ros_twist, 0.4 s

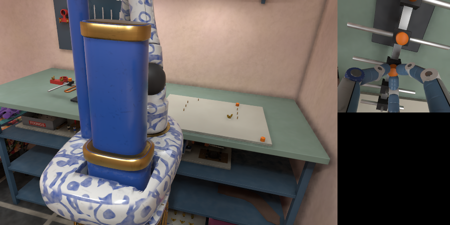R 408 235 107, -1 1 -100, 94 -35 -1, 11, tips 0 -15 145, 12 7 144, -10 6 144. Base. Camera -657 -234 500, 89 20 -41, 24 -97 6

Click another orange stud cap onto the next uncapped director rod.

twist: {linear: {x: 0.000, y: 0.000, z: -0.007}, angular: {x: 0.00, y: 0.00, z: 0.00}}
gripper: {position: 0.000}
thumb: {thumb_x: 0.000, thumb_y: -0.011, thumb_z: 0.006}
index: {index_x: 0.012, index_y: 0.007, index_z: 0.011}
middle: {middle_x: -0.012, middle_y: 0.007, middle_z: 0.013}
cmd_vel: {linear: {x: 0.000, y: 0.000}, angular: {z: 0.000}}
